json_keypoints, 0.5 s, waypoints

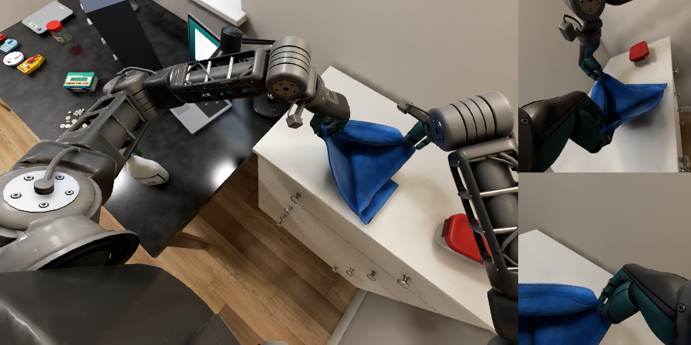R 648 -19 336, -3 0 -100, 100 2 -3, 1, tips 16 41 123, 21 59 125, 4 57 125, -13 54 122. L 514 142 336, 2 -2 -100, -79 62 -3, 3, tips 16 -41 122, 21 -59 125, 4 -59 124, -13 -55 122. Base. Head 47 69. Camera 198 41 806, 25 26 -93, 73 -69 0
{"right": {"points": [650.8, -19.4, 456.4, 637.0, -19.1, 336.7, 658.3, -18.8, 336.2], "thumb": [16.2, 41.3, 122.9], "index": [21.0, 58.6, 125.3], "middle": [3.7, 56.7, 124.5], "ring": [-12.8, 54.2, 122.0]}, "left": {"points": [510.9, 143.6, 456.3, 504.9, 148.9, 336.0, 522.9, 134.8, 336.7], "thumb": [15.8, -40.9, 122.0], "index": [21.1, -58.9, 124.6], "middle": [3.8, -58.6, 124.5], "ring": [-12.6, -55.3, 122.0]}, "base": [0.0, 0.0, 0.000], "head": [0.816, 1.202]}

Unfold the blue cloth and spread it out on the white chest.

{"right": {"points": [595.8, -91.3, 548.7, 583.7, -92.3, 428.9, 603.5, -89.5, 428.6], "thumb": [16.2, 50.3, 119.8], "index": [20.6, 49.2, 122.5], "middle": [3.8, 54.0, 123.5], "ring": [-12.8, 52.4, 122.0]}, "left": {"points": [523.7, 134.9, 548.9, 517.6, 139.7, 428.7, 534.1, 128.3, 429.1], "thumb": [15.9, -47.4, 119.8], "index": [21.0, -51.9, 122.6], "middle": [3.9, -55.9, 123.4], "ring": [-12.6, -54.3, 122.0]}, "head": [0.801, 1.194]}
